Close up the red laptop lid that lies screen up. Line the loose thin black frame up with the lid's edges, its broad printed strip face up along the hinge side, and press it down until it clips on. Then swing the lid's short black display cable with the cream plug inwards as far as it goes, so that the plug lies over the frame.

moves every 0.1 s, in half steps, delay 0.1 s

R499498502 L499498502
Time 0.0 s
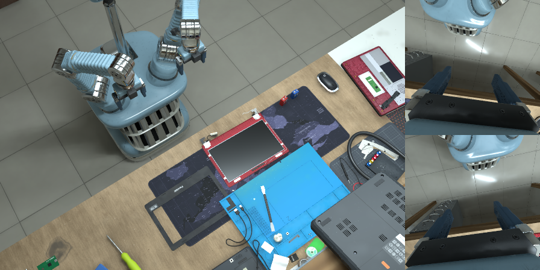C566 R435851443500600500583500556094e373833473 L492851483500600500583500556094e488833551

R499492502 L499492502
R499478502e503482500 L499478502e501482498
R499460502e503464500 L499460502e500464497
R499446502e503452500 L499446502e500452497
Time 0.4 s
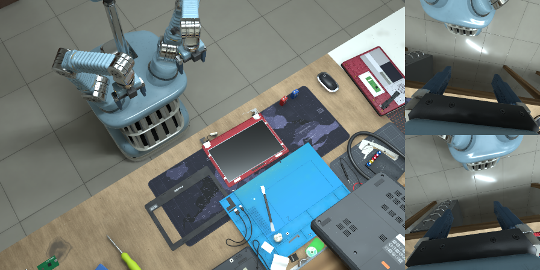C566 R435848443500600500583500556094e374830473 L492848483500600500583500556094e488830550

R499442502e506452499 L499442502e499452494
R499446502e503454500 L499446502e501454496
R499458502e496454499 L499458502e500454503
R499476502e492466501 L499476502e501466508
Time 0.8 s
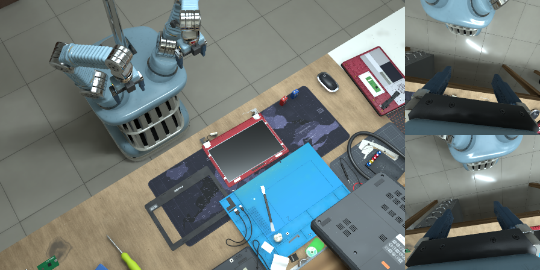C566 R435839443500600500583500556094e374823473 L492839483500600500583500556094e487823550

hold
hold
hold
hold
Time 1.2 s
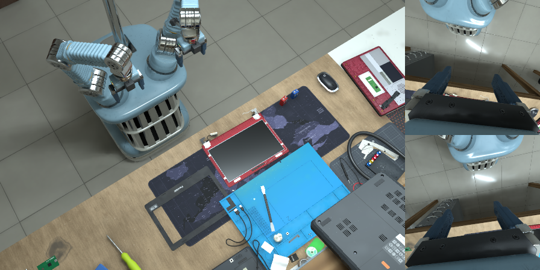C566 R435837443500600500583500556094e373818473 L492837483500600500583500556094e488819551

hold
R503504482497500498460 L507502488497500498460
R507510460494500495460 L515510473495500496460
R511518431490500493460 L525516456494500495460
R515522412488500493460 L530520445490500493460
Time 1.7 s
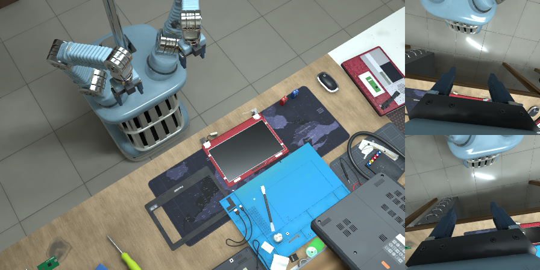C566 R436839438502600498583500556072e373819473 L494839479501600498583500556067e488819550

R519526397484500491473 L538526431488500493460
R522528389483500490500 L543530425486500492460
R520528385482500487500 L545532422486500489469
R521528384482500487500 L544530420486500489500
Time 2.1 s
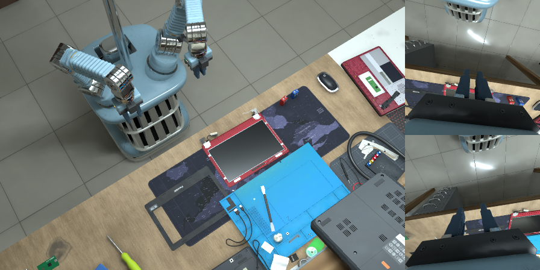C566 R440844418507599488583500556037e377819469 L502844466506599491583500556009e489820544

R521528384482500487500 L545530419486500489500
R521528384481500489500 L546530417484500491500
R521530384481500489500 L546530417483500490500
R520528385481500489500 L547530420483500490500
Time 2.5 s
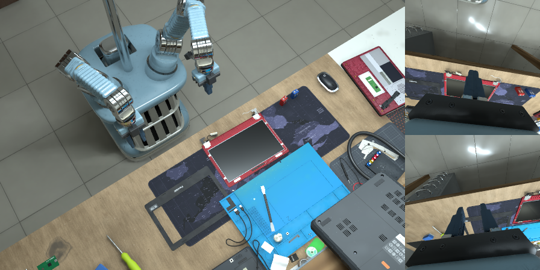C566 R444850396515596478583500556037e383822463 L511851450512598482583500556000e491822535

R523528385481500489500 L544528423486500489500
R523526388481500489500 L542528426487500491500
R520524398484500488500 L536524434488500493500
R514518416487500491500 L529518447488500493500
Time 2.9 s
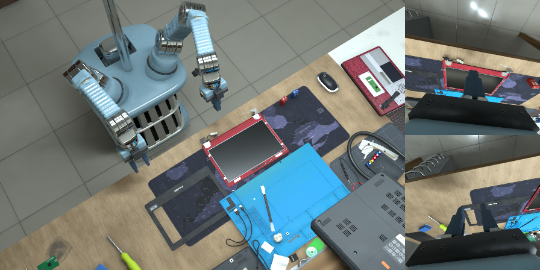C566 R449856374522592468583500556037e390826455 L519857435518595474583500556000e492825526

R511512438490500493500 L523510462
R508506462492500494500 L515506476494500495500
R504500481 L509502487
R502498494 L502500497
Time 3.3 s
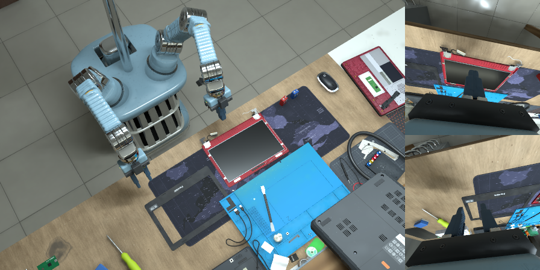C566 R451859362526589463583500556037e394830449 L523859428521593469583500556000e494827521

hold
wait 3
L499496502
R499494504
hold
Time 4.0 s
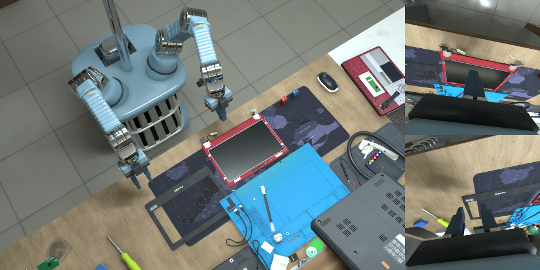C566 R451859362526589463583500556037e394831448 L524860428521593469583500556000e494827521

R499494504
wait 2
R501500496 L507502483493498500500
R503504490497500500500 L515508459486494499500
R506510482496500499500 L527516430476490499500
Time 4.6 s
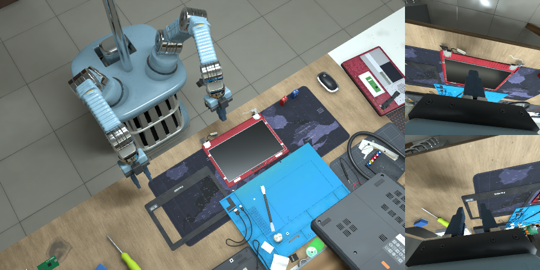C566 R451859362526589462583500556037e394831448 L524860427521592468583501556000e494827521

R507512480495500496500 L534520413470488500500
R508514476494500495500 L539522400463486500500
R509516472494500495500 L541522394460486500500
R510518470494500495500 L542522389458486499500
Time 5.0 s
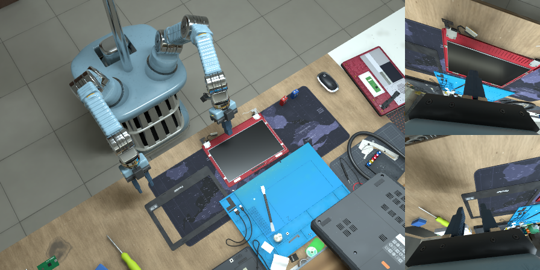C566 R452862358527587460583500556037e395832447 L530864411524585454578511561000e496831514

R509518467494500495500 L543522390458486499500
R509518467494500495500 L543522390458484499500
R509518467494500495500 L544520393458484499500
R509520467492500497500 L541518401461486499500
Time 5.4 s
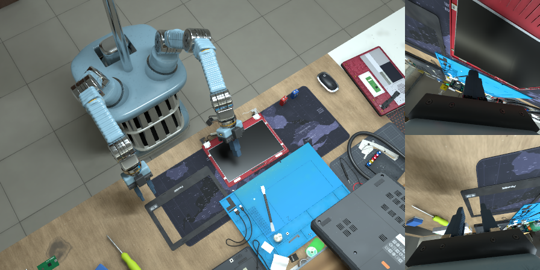C566 R455867351530585456583500556037e396835443 L540870387531569434571529564000e498841500

R511520468491500496500 L537516413467488498500
R512518467492500494500 L528516431474492498500
R511518466492500494500 L520516450481494499500
R509518467494500495500 L516520465
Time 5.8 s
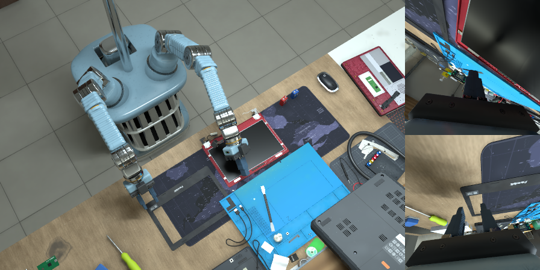C566 R457871345532582453583500556037e397837441 L546873373536556425567540562000e498850492

R510518470494500495500 L512522474
R509516472494500495500 L507522483
R508512476 L504518491
R506510482494500498500 L501514498
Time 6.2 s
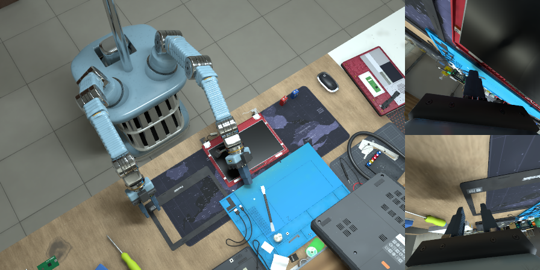C566 R459875337535579449583500556037e399842436 L548878366537553424566542562000e499858486

R505508484 L502516501
R505508486497500498500 L502522501
R506506489 L502528501
R504500495498500499500
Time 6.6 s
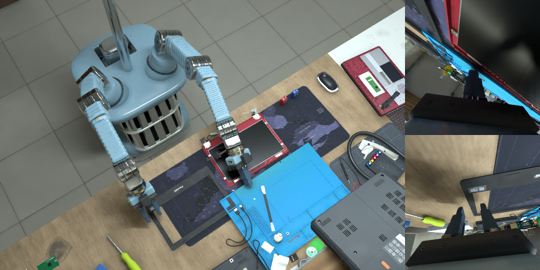C566 R460877335536577447583500556037e400843435 L549879366537551423567543561000e499858486

hold
hold
hold
hold
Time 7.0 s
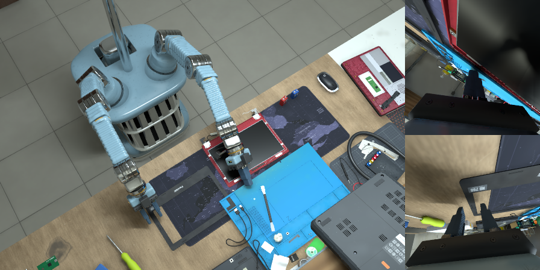C566 R460877334536577447583500556037e401844434 L549879366538550422567544560000e499857487

hold
R499504502
R499510502
R499514502
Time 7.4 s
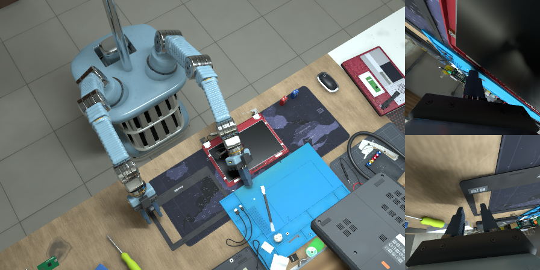C566 R460878334536577447583500556037e401844434 L549879366538550422567544560000e499857487

R502514501
R500514503
R500514503
R499508502
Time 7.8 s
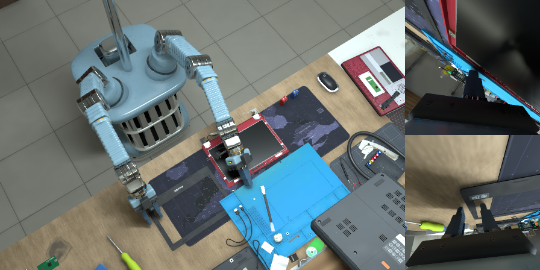C566 R460882334536577447583500556037e400843435 L549879366538550422567544560000e499857487

hold
hold
R500502500500500500463 L497500508
L492476514
L487450525507504500500
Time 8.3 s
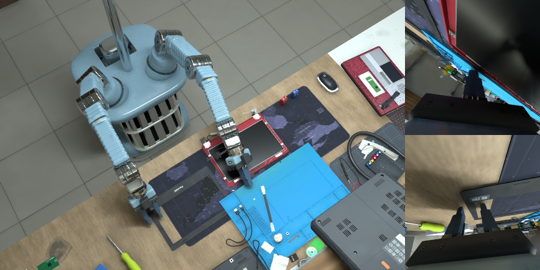C566 R460882334537576446583500556030e399843435 L548879367537552423567543561000e499857487

R499502502 L480430537510508497500
R490500500 L473442550519514494500
R478498499 L470466557527520490500
R465498497 L467480562533524489500
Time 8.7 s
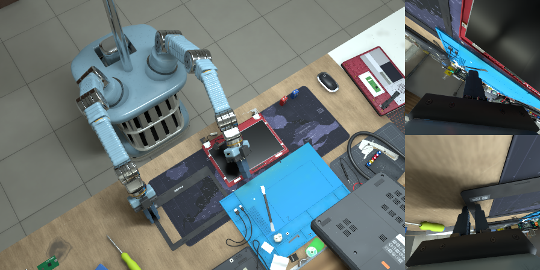C566 R460882334537576447583500556016e399843435 L545870372535556425570538560000e498851491

R458498494 L466484567533526489500
R455498494 L465486568533526489500
R452498494 L466486569533528489500
R455498494 L466486569533528489500
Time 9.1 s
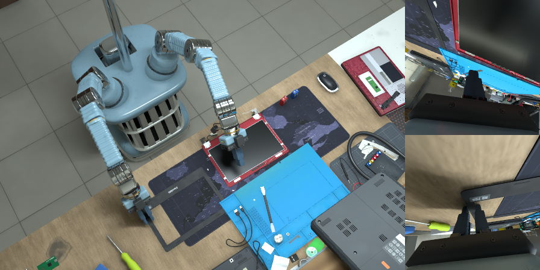C566 R453882333537576447582500557016e395841435 L539867384528568433582520554000e499844499

R455498494 L467486568533526489500
R456496495 L471488560530522490500
R459496495 L477490548525518493500
R475496497 L487494531515510496500
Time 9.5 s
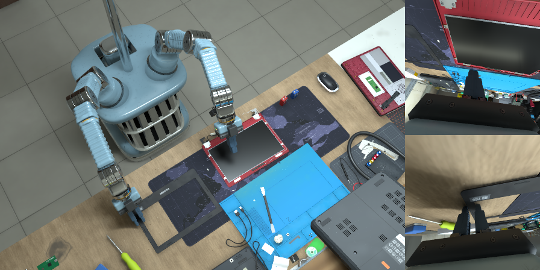C566 R445882331537576447583500556016e390840436 L533864397522579444591504542000e498839504

L497496515
hold
hold
R500498503
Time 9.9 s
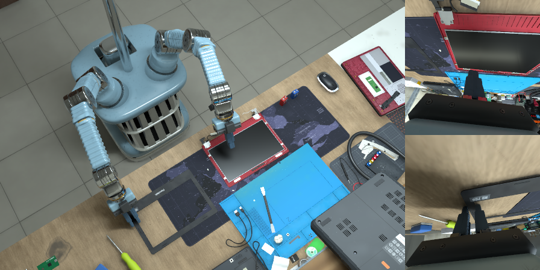C566 R442882330537576447583500556016e388840436 L531864400521583448593500538000e497838504

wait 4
L500496503
L499496504
hold
hold
hold
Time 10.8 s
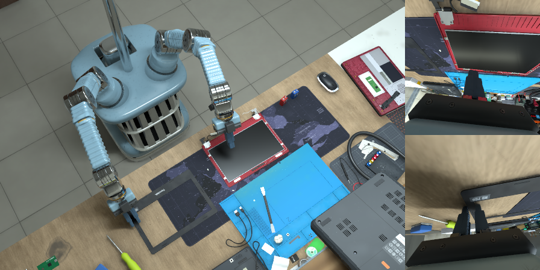C566 R442882331537576447583500556016e388840436 L531864400521583448593500538000e497838505

R504476505 L512498521504498501500
R507454510 L524500545508494503500
R516438519 L539500571511488506500
R526440529 L546500589514486508500
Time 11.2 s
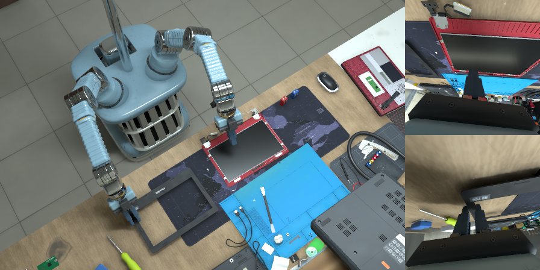C566 R443877332536576447583500556016e389839436 L534864405521585451592500540000e498837506

R547458544500502500500 L554502602517484510500
R568476560 L556504606517484510500
R583490573500502500500 L554504602518484509500
R585496577 L546504589517486507500
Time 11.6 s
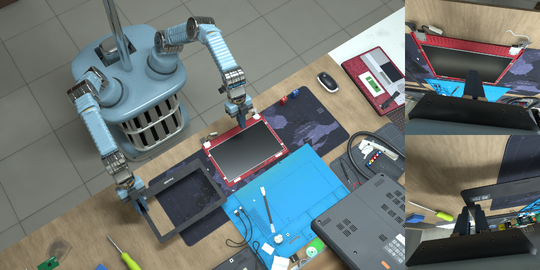C566 R452871340536576446583500556016e392836441 L544865424521590462587501550000e501833516

R585498577 L536502569512488507500
R585498577 L524500548509492504500
R586496578500502500500 L513498527
R586496578 L504498511502498501500
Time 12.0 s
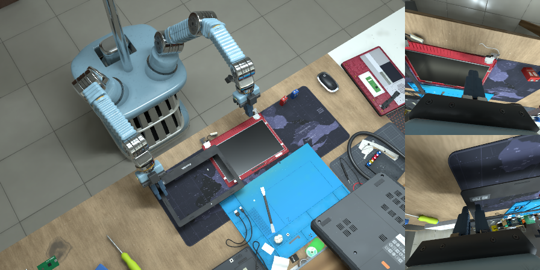C566 R471871357535576446584500555016e399831450 L551866436519594471583500555000e503831522

R587496577
R586498576
R585498577501502498500
R583498576
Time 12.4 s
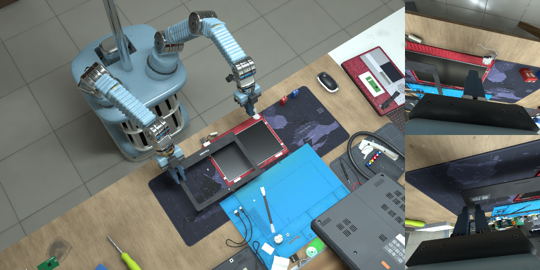C566 R486871370535576446584500554016e405830455 L551866437519594471583500556000e504831522

R576500569
R568504560
R558508553
R553510549
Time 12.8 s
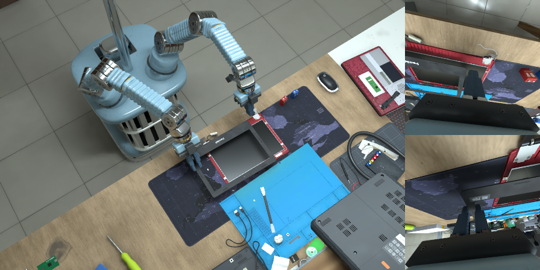C566 R500871383534576445585500553016e413830460 L551866437519594471583500556000e504831522

R550512547
R548512546
R542510541
R533508532
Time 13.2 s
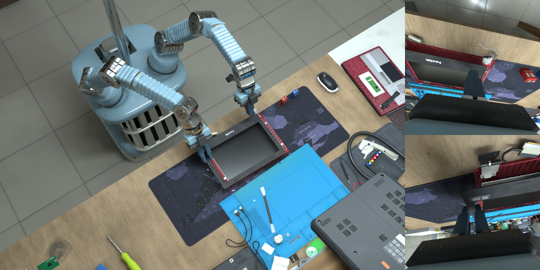C566 R510874392534576445585500553016e420832464 L551866437519594471583500556000e504831522

R519504519
hold
hold
hold
hold
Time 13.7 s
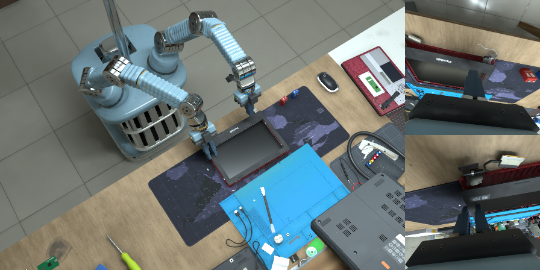C566 R513876395535576446585500553016e423833466 L551866437519594471583500556000e504831522

hold
L497496500
R496496499 L496494499
hold
hold
R497498500
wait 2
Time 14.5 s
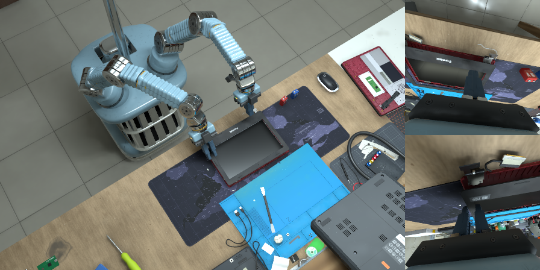C566 R513876394535576446585500553016e423833466 L551866437519594471583500556000e503831522

R500504500498500499500
R502512501
R502516501
R499514502
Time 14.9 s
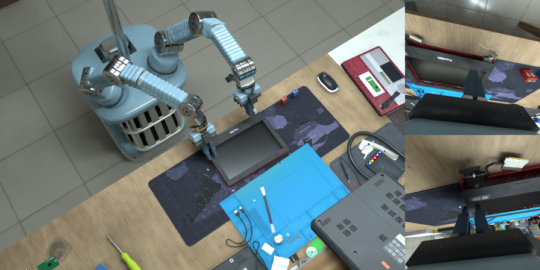C566 R514878394535576445585500553016e423833466 L551866437519594471583500556000e503831522

R497512500
R497510500
hold
hold
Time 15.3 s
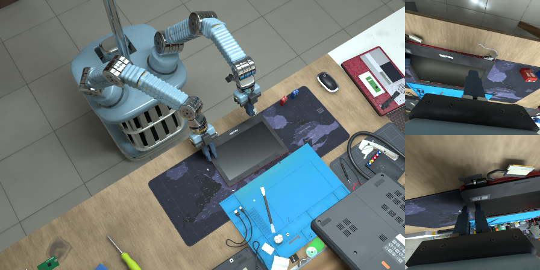C566 R514880394535576445585500553016e423833466 L551866437519594471583500556000e503831522

R499500502
hold
hold
R497496500
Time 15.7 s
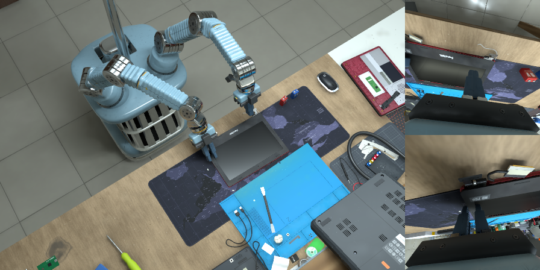C566 R514880394535576445585500553016e423833466 L551866437519594471583500556000e503831522

hold
hold
hold
R497496500500500500511
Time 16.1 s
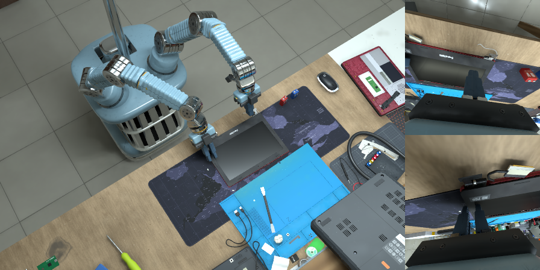C566 R514880394535576445585500553016e423833466 L551866437519594471583500556000e503832522

hold
hold
R499498502
R499496502
R499488502
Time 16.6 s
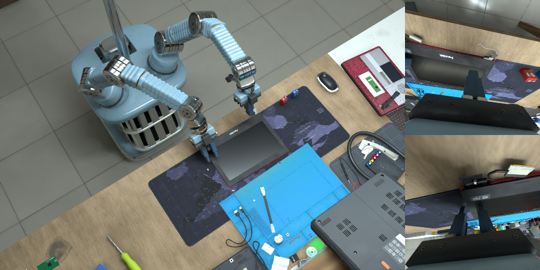C566 R513880394535576445585500553027e423833466 L551866437519594471583500556000e503831522

R498482503
R496478502
R497480500
hold
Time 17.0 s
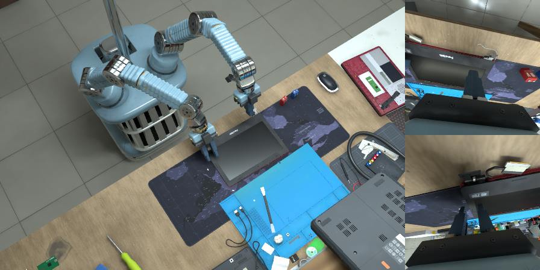C566 R513878395535576445585500553027e423833466 L551866437519594471583500556000e503831522

R499494502
hold
hold
hold
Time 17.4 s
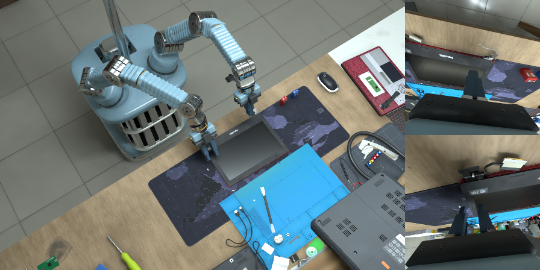C566 R514877395535576445585500553027e423833466 L551866437519594471583500556000e503831522

R506494489500486500473 L517504490496498495500
R515492476502472501500 L538512478492494491500
R519492467502464501500 L566522464486490489500
R523492469502462501500 L582528456482488487500
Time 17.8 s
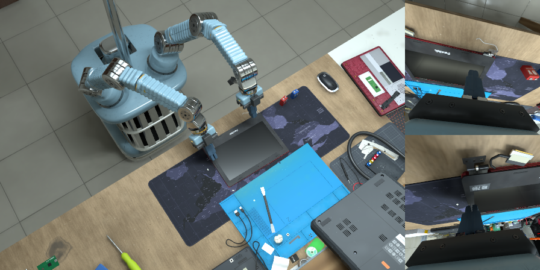C566 R516876392540577450578500563000e422834463 L556868434523592469582499558000e504832521

R519492474502466501500 L589528454481486486500
R515498476502470501500 L583526454481488486500
R509508484500480500500 L567522463484490488500
R502514494 L548520476488492489500
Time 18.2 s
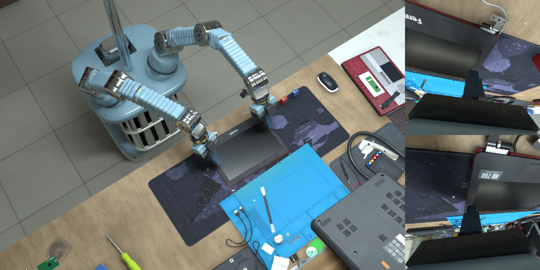C566 R519876387549578460563500578000e423840454 L572874425533586461576500564000e509839515

R499510502 L525518486
R497504500 L511520496
R497504500 L501518498498500499500
R497508500 L500514500
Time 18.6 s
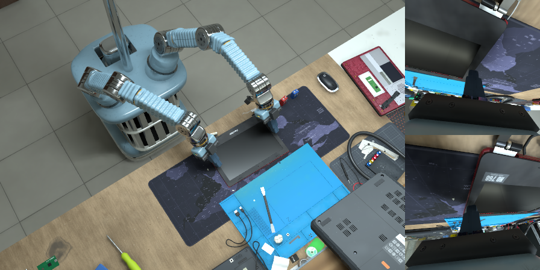C566 R520878386550577461561500579000e423841452 L578878423537583459575500567000e511841513

R497508500 L497510500
R499510502 L499508502
R499514502 L497512500
R499518502502500501500 L499516502
